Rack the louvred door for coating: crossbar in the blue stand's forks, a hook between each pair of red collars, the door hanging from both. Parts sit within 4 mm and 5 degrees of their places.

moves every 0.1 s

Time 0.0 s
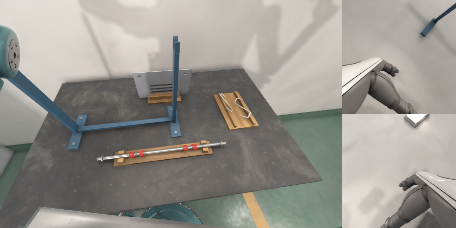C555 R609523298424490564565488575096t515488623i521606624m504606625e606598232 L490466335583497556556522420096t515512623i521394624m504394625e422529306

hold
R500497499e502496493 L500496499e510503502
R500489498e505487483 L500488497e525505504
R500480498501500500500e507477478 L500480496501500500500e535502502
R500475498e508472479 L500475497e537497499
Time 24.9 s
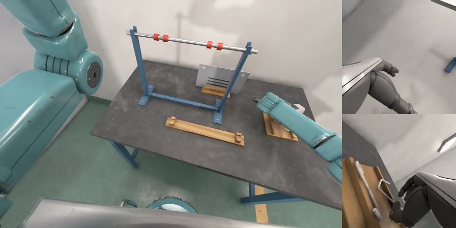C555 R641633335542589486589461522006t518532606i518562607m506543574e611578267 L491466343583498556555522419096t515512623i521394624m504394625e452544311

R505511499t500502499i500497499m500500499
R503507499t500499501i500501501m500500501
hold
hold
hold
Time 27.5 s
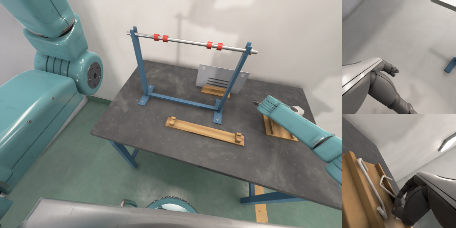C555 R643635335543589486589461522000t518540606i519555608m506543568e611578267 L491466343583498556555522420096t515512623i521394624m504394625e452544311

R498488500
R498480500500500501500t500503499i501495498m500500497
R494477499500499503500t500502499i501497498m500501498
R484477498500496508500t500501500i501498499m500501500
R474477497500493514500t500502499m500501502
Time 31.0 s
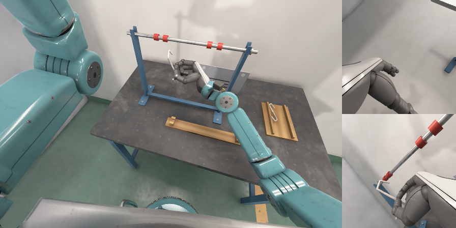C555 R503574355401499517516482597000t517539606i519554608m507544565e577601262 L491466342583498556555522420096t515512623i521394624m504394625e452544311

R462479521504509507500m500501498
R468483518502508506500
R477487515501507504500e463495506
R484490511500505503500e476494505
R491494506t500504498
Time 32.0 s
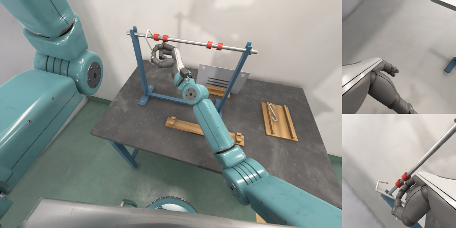C555 R486565365405488530532480593000t518539606i519553609m507544565e554598267 L491466343583498556555522419096t515512623i521394624m504394625e452544311

R502501501500501503500
R503502503500502506500
R503503504500502508500
R504502505500502509500
R505503506500502508500
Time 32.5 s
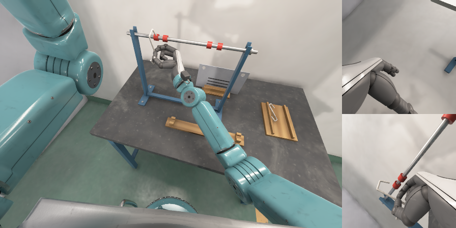C555 R488565367408478533536484592000t517539606i519554608m507544567e556598268 L491466343583498556555522420096t515512623i521394624m504394625e452544311

R505504508500502506500
R506504512500501504500
R507503515
R507505515
R506508513e513486516
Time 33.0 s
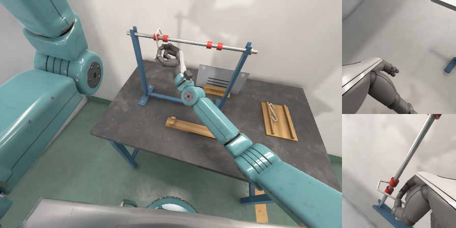C555 R491567373410472534539486591000t517539606i519554608m507544567e563592276 L491466343583498556555522420096t515512623i521394624m504394625e452544311

R505511508e510490511
R503512504e505495505
R500511501e502498502
R499508500e501499501
R500504499e501500500
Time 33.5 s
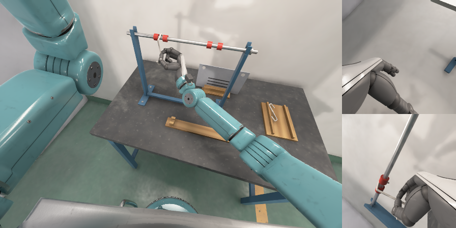C555 R492572375410472534539486591000t517539606i519554608m507544567e566589279 L491466342583498556555522420096t515512623i521394624m504394625e452544311

Re501500500
hold
hold
R501502500i500498499
R503502499t500501500i500499500
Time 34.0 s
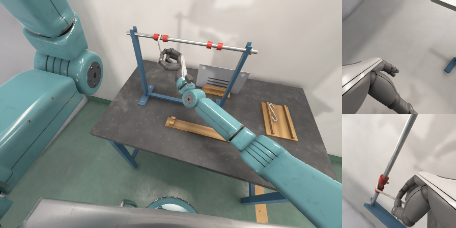C555 R493573375410472534539486591000t518539606i519554608m507544567e566589279 L491466342583498556555522419096t515512623i521394624m504394625e452544311

R507503497t500499500i500501500
R511504496t500498500
R513504495t500497500i500502500
R512503495t500495500i499505500m500500501
R507501497t500490500i499510500m500500502
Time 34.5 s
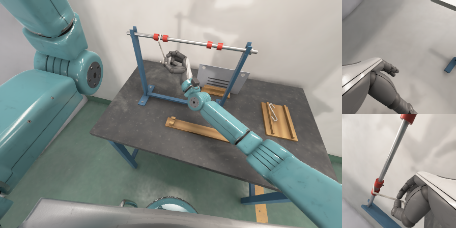C555 R498575373410473534539486591000t518536606i519556608m507544567e571591277 L491466342583498556555522419096t515512623i521394624m504394625e452544311

Rt500492500i499510499
R500500500m500500502
Rt500498500m500500505
hold
hold
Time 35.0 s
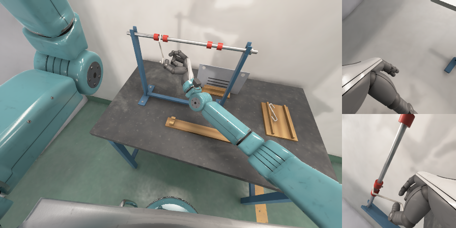C555 R499575373410472534539486591012t518528606i518566607m507544573e572591277 L491466342583498556555522420096t515512623i521394624m504394625e452544311

hold
hold
hold
R506500492
R513500485t500502499i500498499
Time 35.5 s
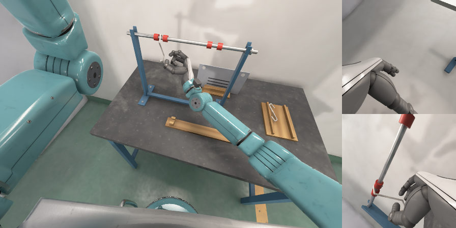C555 R499575372410472534539486591012t518528606i518566607m507544574e573592275 L491466342583498556555522419096t515512623i521394624m504394625e453544311

R519502480499500500500t500501500i500498500
R520505480497499499500t500502500
R520510481495497497500t500503499i500497499m500500498
R521514482493496496500t500499500i500500501m500500501
R526520480489495495500t500499501
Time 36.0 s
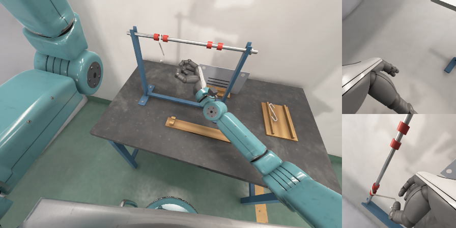C555 R510579362408478533536492593008t518531605i518563607m507544573e583599263 L491466342583498556555522419096t515512623i521394624m504394625e452544311

R530523476486494493500i500501501
R534522474485495492500
R538520474484497490500
R540516474483500489500
R541512474482503488500
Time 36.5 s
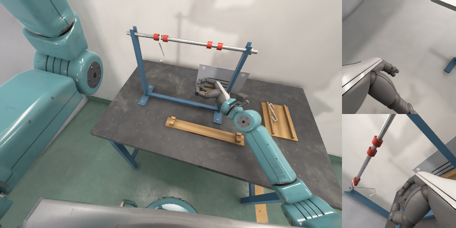C555 R527590350405500530530511595010t518529607i518564608m507544574e591604244 L491466342583498556555522419096t515512623i521394624m504394625e452544311

R542509475482504488500
R543507477483505488500
R544507480484506487500
R545508484484507487500e530484492
R546509490484508488500e529482497
